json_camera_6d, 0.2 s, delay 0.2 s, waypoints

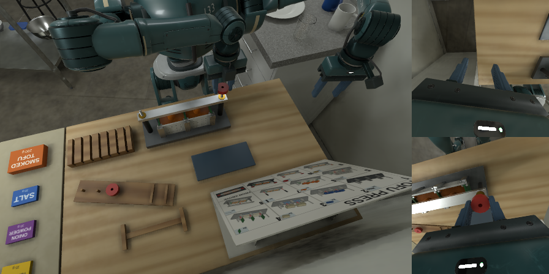R 54 -157 638, 1 45 89, 96 -25 12, 38. L 368 -137 613, 2 45 89, -100 2 1, 54. Base. Camera 669, -1 -45 -89
{"right": {"position": [0.054, -0.157, 0.638], "rotation": [-0.281, -0.854, 0.437, 0.960, -0.255, 0.119], "gripper": 0.038}, "left": {"position": [0.368, -0.137, 0.613], "rotation": [0.017, 0.891, -0.454, -1.000, 0.024, 0.010], "gripper": 0.054}, "base": [0.000, 0.000, 0.000]}

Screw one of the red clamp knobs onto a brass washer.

{"right": {"position": [0.053, -0.150, 0.652], "rotation": [-0.282, -0.850, 0.444, 0.959, -0.255, 0.120], "gripper": 0.028}, "left": {"position": [0.368, -0.137, 0.613], "rotation": [0.012, 0.893, -0.450, -1.000, 0.018, 0.008], "gripper": 0.054}, "base": [0.000, 0.000, 0.000]}
